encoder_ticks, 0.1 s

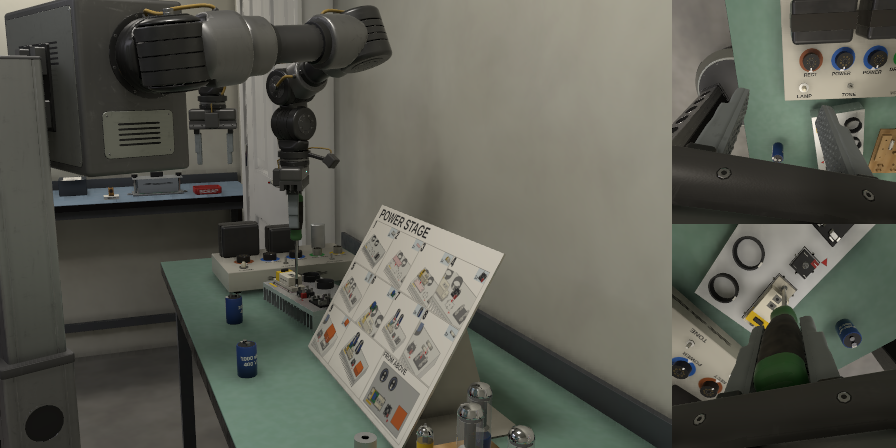R joints 96 2 -110 101 -69 3 53, 457 -27 199, 0 0 -100, -72 -70 0, 29. L joints 118 40 -117 126 -71 12 48, 438 271 311, 0 0 -100, 82 -57 0, 60. Torso joints 899. Base. Camera -441 -1248 490, 63 76 -19, 77 -64 -1
3145,2074,792,3192,1263,2079,2655,29,3386,2500,713,3481,1244,2180,2598,60,899,0,0,2048

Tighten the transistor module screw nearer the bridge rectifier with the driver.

3137,2076,799,3187,1254,2074,3007,0,3387,2500,714,3478,1243,2184,2595,60,898,0,0,2048
